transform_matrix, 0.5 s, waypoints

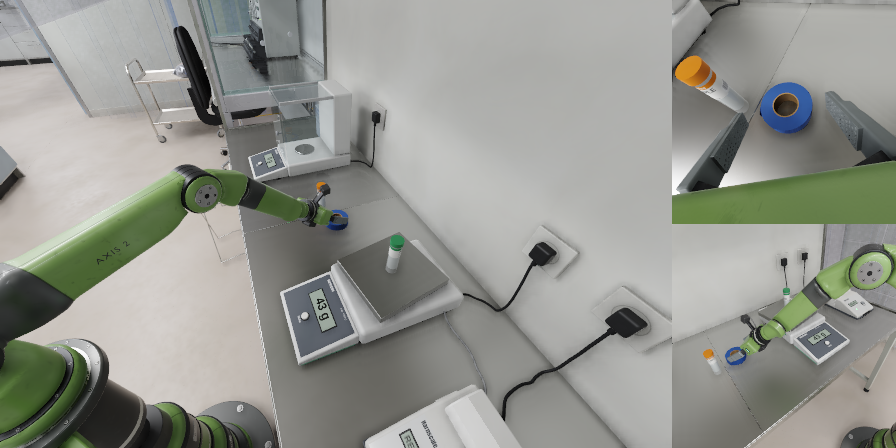R 700 -145 63, 76 -16 -63, -21 -98 0, 104. Camera 76 -446 669, 66 30 -69, 41 -91 0
matrix: 0.618 -0.207 0.758 0.700 -0.130 -0.978 -0.161 -0.145 0.775 0.001 -0.632 0.063; gripper: 0.104

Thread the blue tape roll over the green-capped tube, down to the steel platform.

matrix: 0.604 -0.198 0.772 0.731 -0.124 -0.980 -0.155 -0.150 0.787 -0.002 -0.617 0.022
